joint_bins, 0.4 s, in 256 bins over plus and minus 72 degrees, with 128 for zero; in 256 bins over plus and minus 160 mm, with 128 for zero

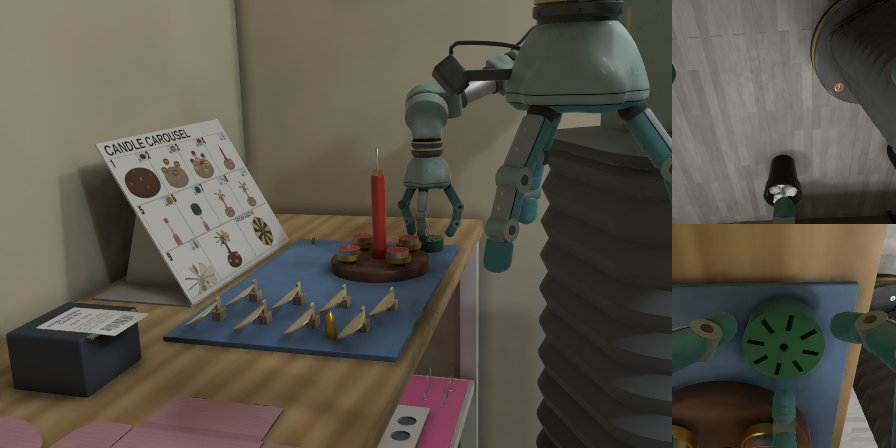R joints 96 107 -117 114 -125 84 42, 223 -563 45, 0 0 -100, -54 84 0, 70, tips 0 -43 147, 37 21 147, -37 22 147. L joints 92 64 -72 132 -123 131 -67, 347 289 255, 0 0 -100, 0 -100 0, 142, tips 0 82 147, 71 -41 147, -71 -41 147. Torso joints 426. Base. Camera 590 781 389, -13 -96 -23, -99 15 -4

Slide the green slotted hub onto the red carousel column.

128 127 125 127 128 124 130 125 128 128 128 128 128 128 128 128 128 128 128 128 128 128 128 128 255 128 128 128 128 128 128 128 128 128 128 128 128 128
